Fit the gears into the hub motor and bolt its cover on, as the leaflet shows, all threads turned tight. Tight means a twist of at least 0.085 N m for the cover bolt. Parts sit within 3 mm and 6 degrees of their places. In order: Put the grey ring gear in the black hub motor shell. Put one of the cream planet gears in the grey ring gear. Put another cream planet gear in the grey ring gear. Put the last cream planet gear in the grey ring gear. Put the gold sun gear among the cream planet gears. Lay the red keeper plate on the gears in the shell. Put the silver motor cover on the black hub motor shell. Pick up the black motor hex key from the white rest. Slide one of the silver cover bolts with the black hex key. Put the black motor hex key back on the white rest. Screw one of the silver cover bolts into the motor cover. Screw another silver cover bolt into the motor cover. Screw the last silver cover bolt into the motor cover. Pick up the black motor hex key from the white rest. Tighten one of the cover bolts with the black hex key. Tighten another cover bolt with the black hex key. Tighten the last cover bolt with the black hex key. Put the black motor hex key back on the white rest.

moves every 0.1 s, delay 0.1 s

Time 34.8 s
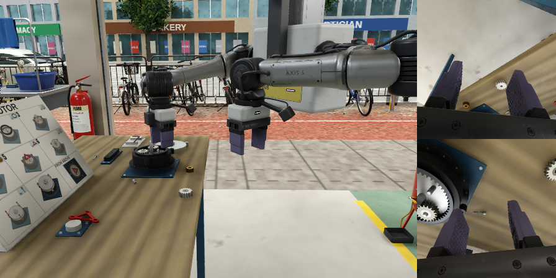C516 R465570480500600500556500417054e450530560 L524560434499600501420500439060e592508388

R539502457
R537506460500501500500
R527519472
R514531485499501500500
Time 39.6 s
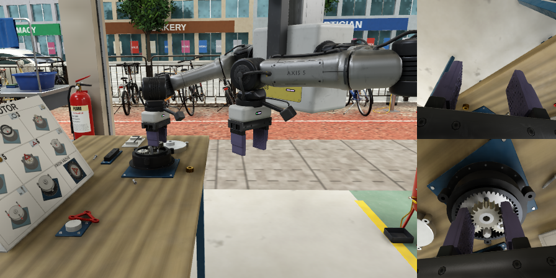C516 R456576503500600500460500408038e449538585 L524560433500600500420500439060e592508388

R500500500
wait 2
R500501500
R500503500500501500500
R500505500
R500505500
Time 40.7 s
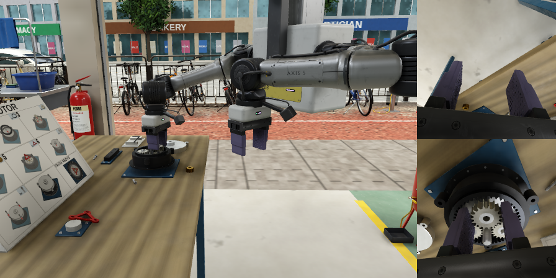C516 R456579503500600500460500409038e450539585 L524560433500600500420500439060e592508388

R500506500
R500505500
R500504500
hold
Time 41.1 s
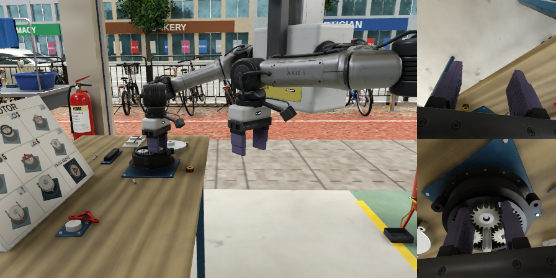C516 R456581503500600500460500409038e450540585 L524560433500600500420500439060e592508388

hold
R500499500500500500510
R500499500500500500507
hold
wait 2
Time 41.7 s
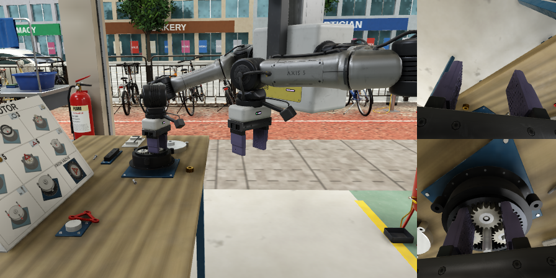C516 R456582503500600500460500409040e450541585 L524560433500600500420500439060e592508388

hold
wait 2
R503488500500499500506
R511478499500497500500
R531489495500492500500
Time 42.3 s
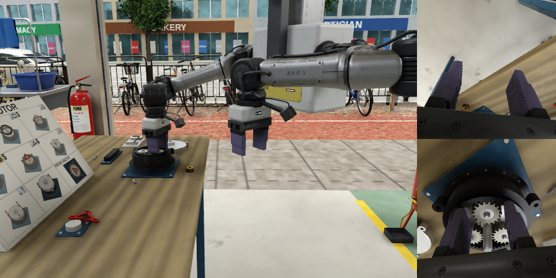C516 R456581504500600500460500409045e450540585 L524560433500600500420500439060e592508388

R551508491500486500500e502507483
R560518489500484500500
R556517490500485500500
R541513494501489499500
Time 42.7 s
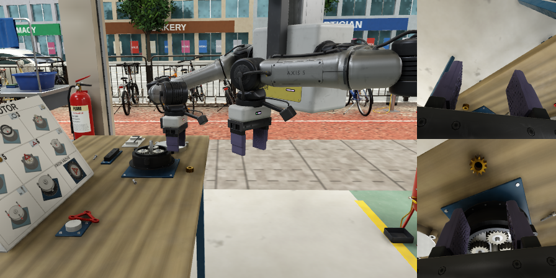C516 R472579501500600500474500403051e451542578 L524560433500600500420500439060e592508388

R525508497500493500500
R511504498500497500500
R503501499
R500500500
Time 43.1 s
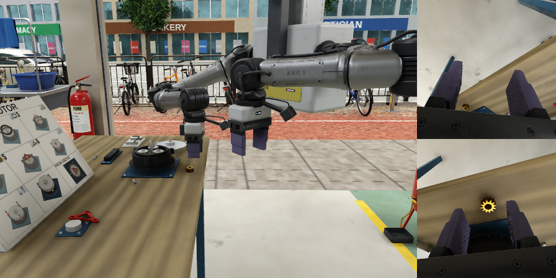C516 R488584498500600500488500401051e453546571 L524560433500600500420500439060e592508388

hold
R499502501500500500492
R493509501
R488518502500501500500
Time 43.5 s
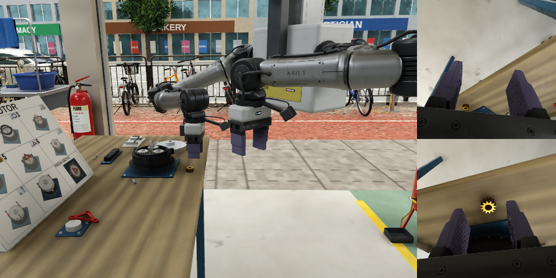C516 R488585498500600500488500401051e453546572 L524560433500600500420500439060e592508388

R488521502500502500500
R491520502
R495518501
R497515500
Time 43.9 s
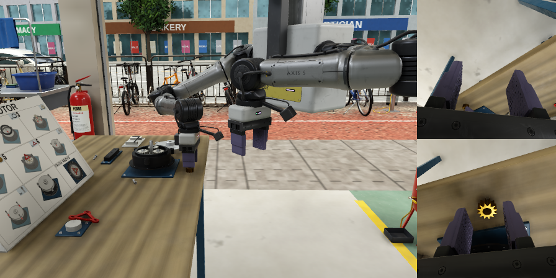C516 R483594499500600500487500401043e454549575 L524560433500600500420500439060e592508388

R499509500
hold
hold
R500500500500500500460
R500500500500500500460
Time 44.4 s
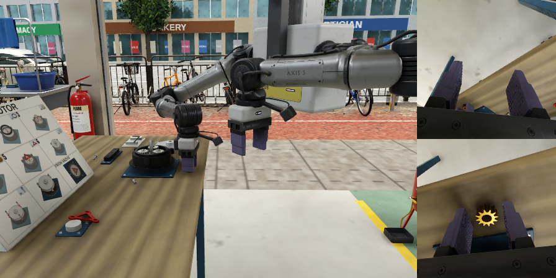C516 R483597499500600500487500401043e455551576 L524560433500600500420500439060e592508388

R500500500500500500460
R500500500500500500463
hold
hold
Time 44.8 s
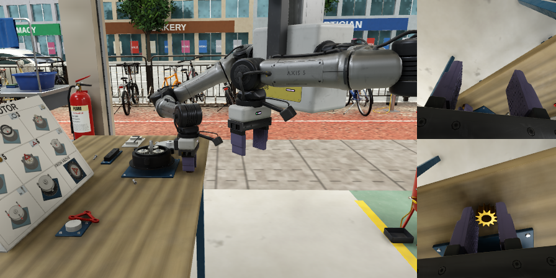C516 R483597499500600500487500401026e455551576 L524560433500600500420500439060e592508388

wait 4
R499487500
R496472501
R488460503e490477503
R478454505500499500500e488470507
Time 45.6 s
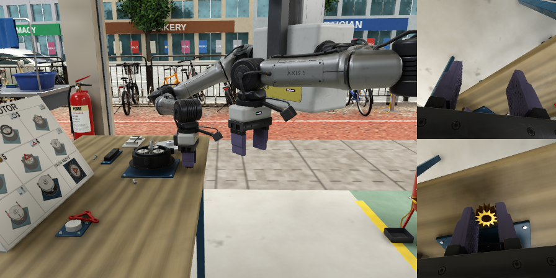C516 R482591499500600500487500401026e453549576 L524560433500600500420500439060e592508388

R464456509500497500500
R453464512500496500500
R447473514500496500500
R448481513500496500500
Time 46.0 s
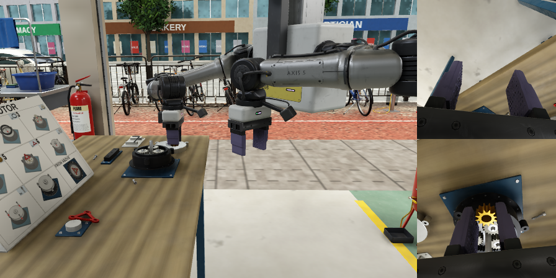C516 R468573503500600500490500400026e449536582 L524560433500600500420500439060e592508388

R460494510500496500500
R476504506
R491507503
R498503501
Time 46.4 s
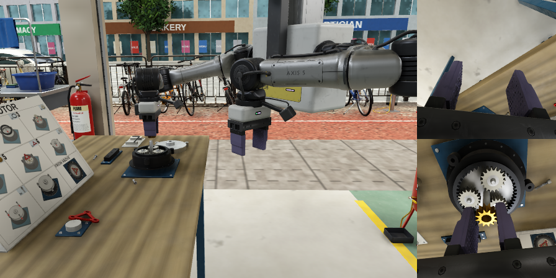C516 R450569507500600500495500400026e448532589 L524560433500600500420500439060e592508388

hold
hold
hold
hold
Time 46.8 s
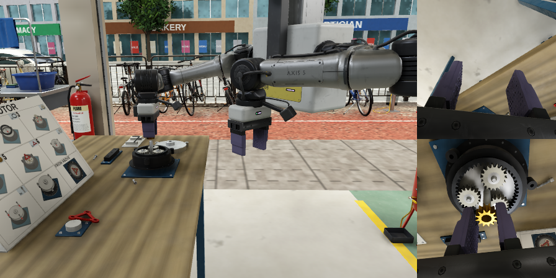C516 R450570508500600500495500400026e448532589 L524560433500600500420500439060e592508388

R501501499
R501503499
R500505499
R500505500
R500505500
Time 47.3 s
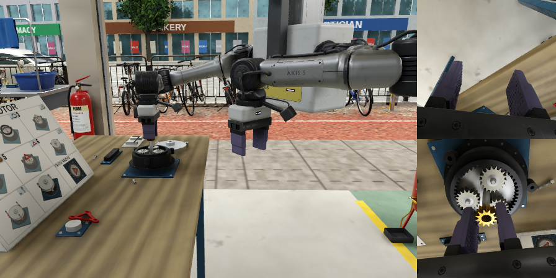C516 R450571507500600500495500400026e448533589 L524560433500600500420500439060e592508388

R500505500
R500506500
R500506500
R500506500
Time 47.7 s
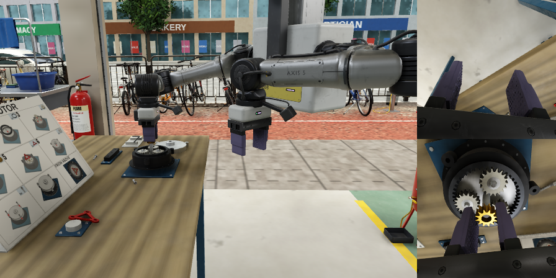C516 R450574507500600500495500400026e449534589 L524560433500600500420500439060e592508388

R500505500
R500505500
R500506500
R500506500
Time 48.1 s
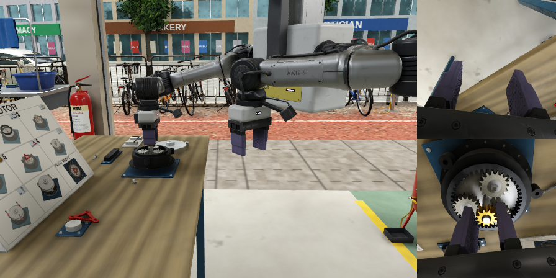C516 R450576507500600500495500400026e449535589 L524560433500600500420500439060e592508388

R500505500
R500505500
R500506500
R500506500
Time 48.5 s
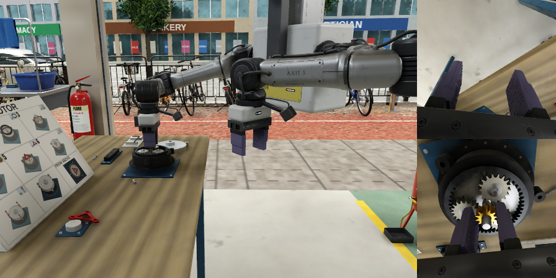C516 R450579507500600500495500400026e449537589 L524560433500600500420500439060e592508388

R500506500
R500505500
R500505500
hold
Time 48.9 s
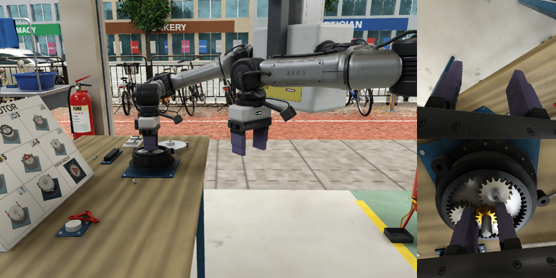C516 R450581507500600500495500400026e450538589 L524560433500600500420500439060e592508388

hold
R500500500500500500510
R500500500500500500505
hold
hold
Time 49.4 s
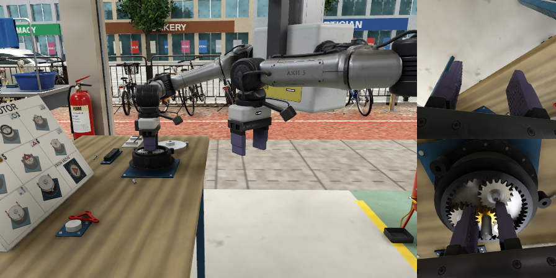C516 R450582507500600500495500400028e450538589 L524560433500600500420500439060e592508388

hold
R500500502501500500500
hold
hold
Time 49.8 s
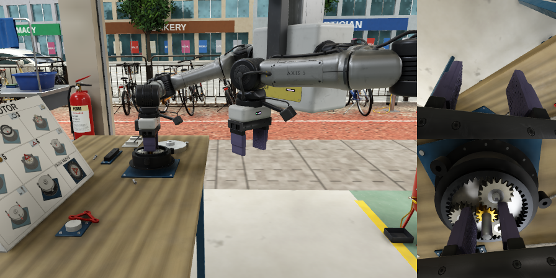C516 R450582507500600500495500400031e450538589 L524560433500600500420500439060e592508388

hold
hold
hold
R500498500
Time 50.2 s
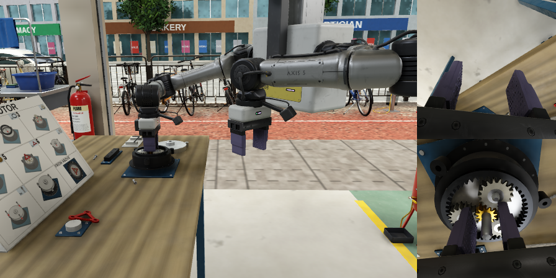C516 R450582507500600500495500400031e450538589 L524560433500600500420500439060e592508388

R500490500
R500480500e496487500
R500469500
R500463500
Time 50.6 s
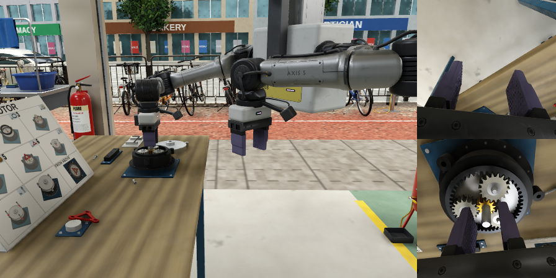C516 R450577507500600500495500400031e449536589 L524560433500600500420500439060e592508388

R500468500
R500479500
R500490500
hold
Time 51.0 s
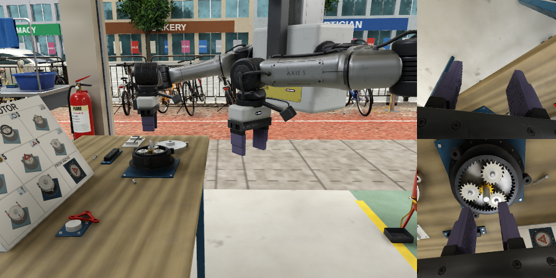C516 R450564507500600500495500400031e447530588 L524560433500600500420500439060e592508388

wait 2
R500500500 B500500503
B500500513
B500500527
B500500541
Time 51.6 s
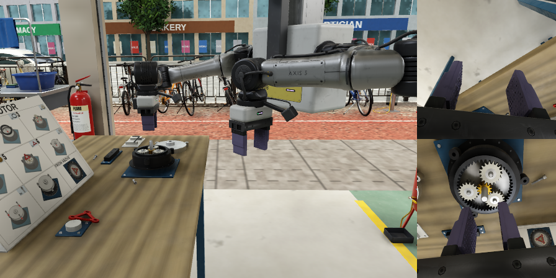C516 R450563506500600500497500400031e447529586 L525560432500600500421500438060e594508389

B500500553
B500500562
B500500568
B500500572
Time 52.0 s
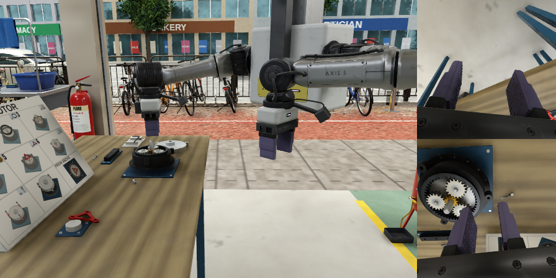C516 R455563489500600500510500400031e441529566 L539560426500600500430500429060e616508393

B500500573
B500500571
B500500567
B500500559
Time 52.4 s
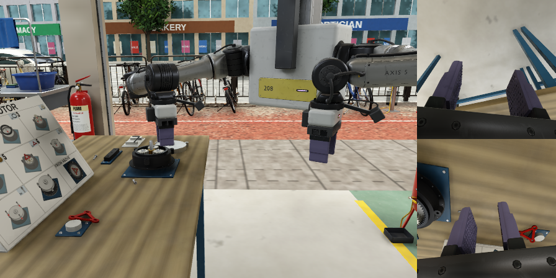C516 R471563461500600500533500406031e438529535 L567560420500600500449500414060e647508404

B500500548
B500500536
B500500523
B500500510
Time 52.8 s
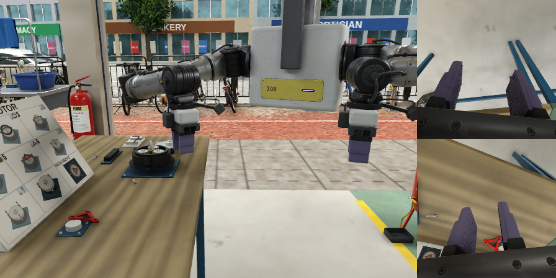C516 R483564445500600500547500412031e440529513 L585560420500600500463500407060e666508416

hold
hold
hold
hold
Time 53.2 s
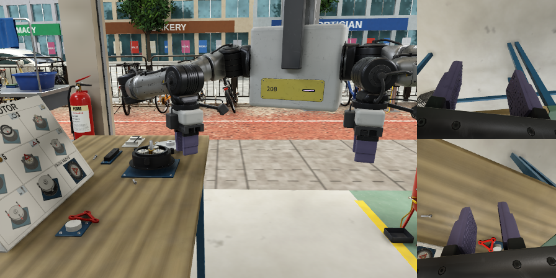C516 R485563444500600500549500413031e440529511 L587560420500600500464500407060e668508418

R491503497500497500540
R479507494500492500540
R464513491500487500540
R452517487500482500540
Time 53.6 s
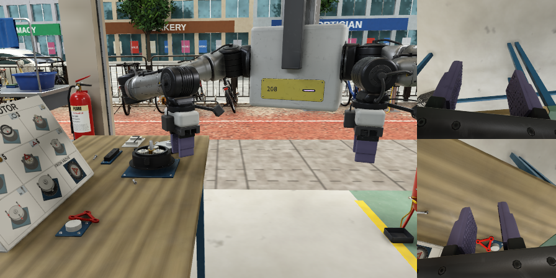C516 R481565442500600500554500416032e439529512 L587560420500600500464500407060e668508418

R445519485500479500533
R441520484500478500500
R440521483499478500500
R441520483499478501500
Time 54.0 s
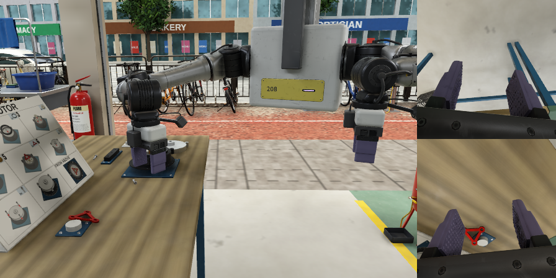C516 R458573436501600501576500435069e438530515 L587560420500600500464500407060e668508418

R446519485500479501500
R454516486500482501500
R469511490499488501500
R482505495499493501500
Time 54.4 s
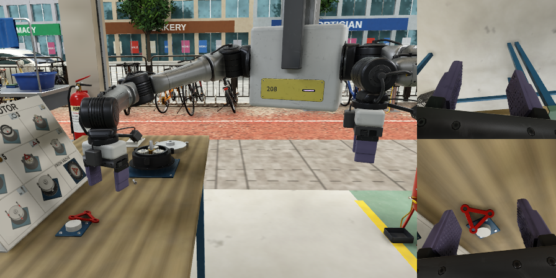C516 R434581430500600501592500461075e441531511 L587560420500600500464500407060e668508418

R492502498
hold
R500500499500500500500
hold
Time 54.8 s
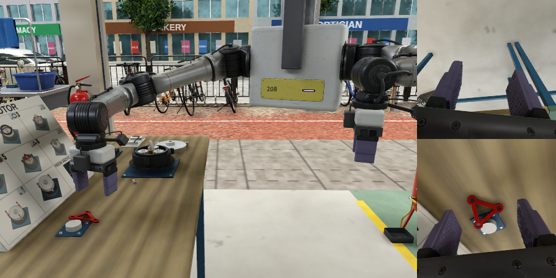C516 R430583429500600500594500467075e441531509 L587560420500600500464500407060e668508418

hold
R499501499500495501500e500497498
R498503498501489503500
R496505496501481506500
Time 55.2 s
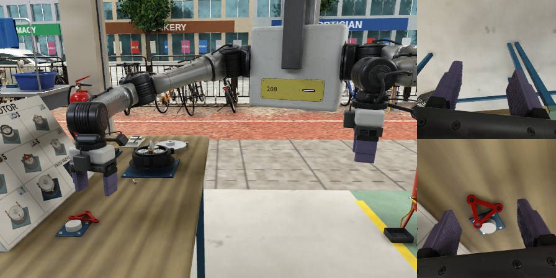C516 R429583428499600500595501469075e442531509 L587560420500600500464500407060e668508418

R494507494501475508500
R493508493500470509500
R493508492499468509500
R493509492498468509500e498498503
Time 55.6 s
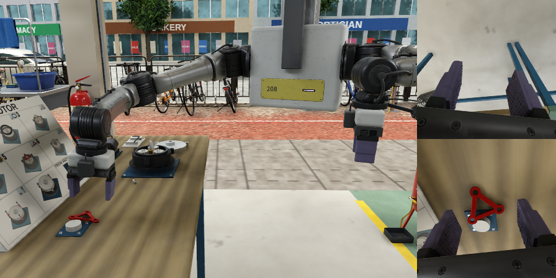C516 R427586426489599499599512505075e443531507 L587560420500600500464500407060e668508418

R493509492497468509500
R493511492496471508500
R494513492496475507500
R495514493497482504500
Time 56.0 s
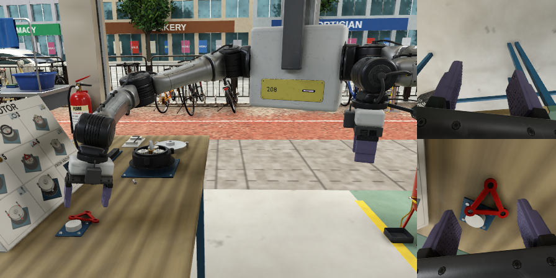C516 R424590422479597487584525548075e442531508 L587560420500600500464500407060e668508418

R495513495498490502460
R497508497499496501460
R499502499499499501460
hold
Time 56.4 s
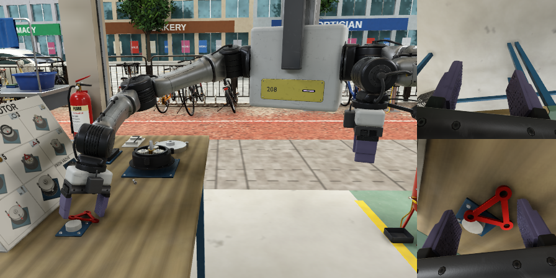C516 R422595420478595480573530561075e443534509 L587560420500600500464500407060e668508418

R500500500500500500460
R500500500500500500460
R500500500500500500460
R500500500500500500460
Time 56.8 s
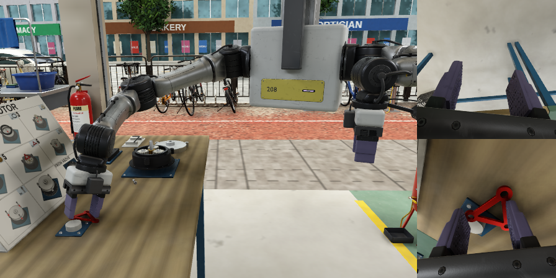C516 R422595420477595479572531562045e442534509 L587560420500600500464500407060e668508418

R500500500500500500464
hold
hold
hold
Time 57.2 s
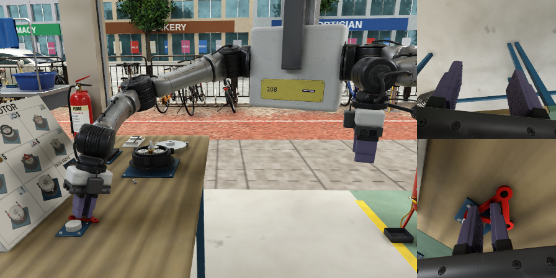C516 R422595420477595479572531562009e442534509 L587560420500600500464500407060e668508418

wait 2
R500500500500500500540
R500500500500500500540
R500500500500500500540
R500500500500500500540
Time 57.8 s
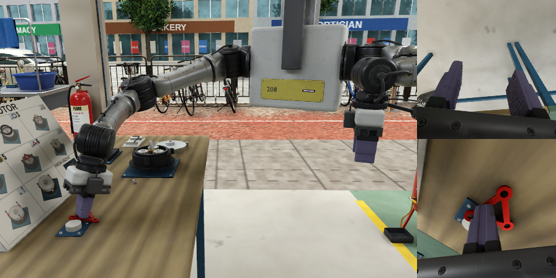C516 R422595420477595479572531562000e442534509 L587560420500600500464500407060e668508418

R500500500500500500540
R500500500500500500540
R500500500500500500540
R500500500500500500540
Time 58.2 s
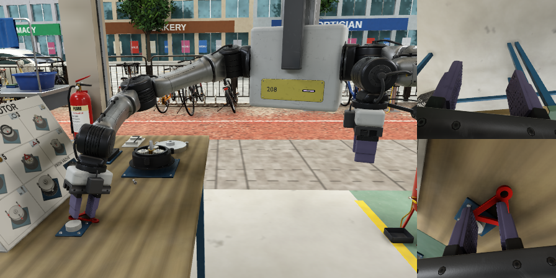C516 R422595420477595479572531562033e442534509 L587560420500600500464500407060e668508418

R500500500500500500538
hold
hold
hold
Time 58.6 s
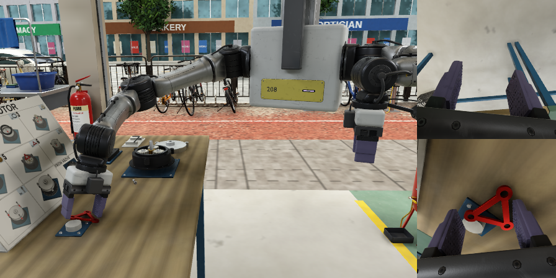C516 R422595420477595479572531562069e442534509 L587560420500600500464500407060e668508418

hold
hold
R501495502501500499500
R501485505503500497500
R498478508507500493500
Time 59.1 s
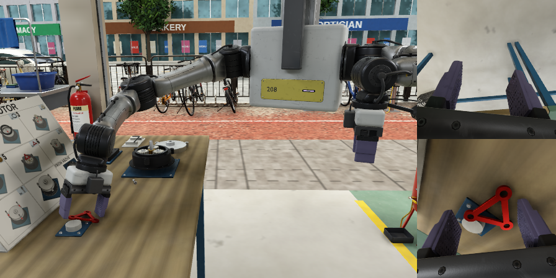C516 R422594420478595480573530562075e442534509 L587560420500600500464500407060e668508418

R493475511512501487500
R492478511513500485500
R495484508510500488500
R498493506506500493500
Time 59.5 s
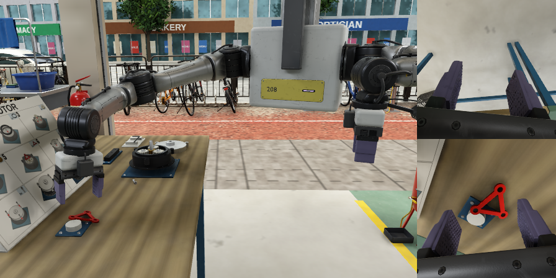C516 R420585424493600494576509564075e443529506 L587560420500600500464500407060e668508418

R499498503503500497500
hold
hold
hold
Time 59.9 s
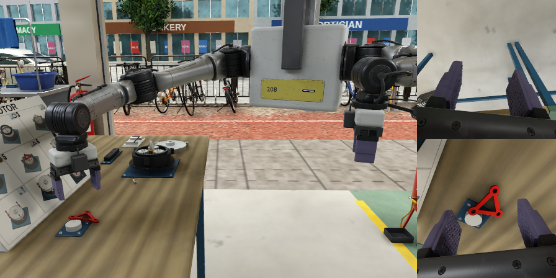C516 R419583426500600500576500565075e444528503 L587560420500600500464500407060e668508418

hold
hold
R499500500
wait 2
R500500500
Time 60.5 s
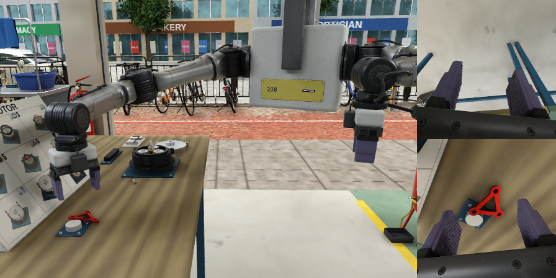C516 R419583426500600500576500565075e444528503 L587560420500600500464500407060e668508418

hold
R500502499499500501500
R503508496495500506500
R506515492491500512500
R508520490489500514500
R507522489489500513500e497508510
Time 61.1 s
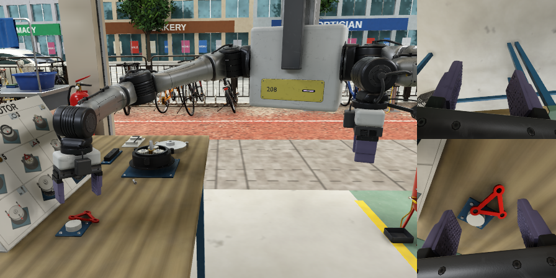C516 R420586424491599493576511564075e443530506 L587560420500600500464500407060e668508418

R504520491492500509500
R500516494495500504500
R499510497498500501500
hold
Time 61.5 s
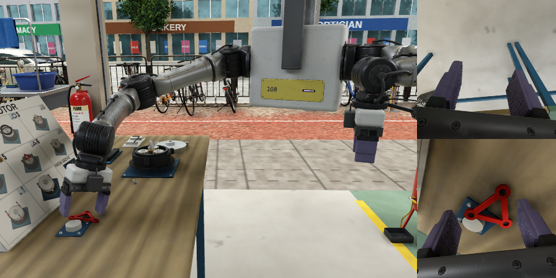C516 R422595420477596481573529562075e442533508 L587560420500600500464500407060e668508418

hold
R500500500500500500460
R500500500500500500460
R500500500500500500460
hold
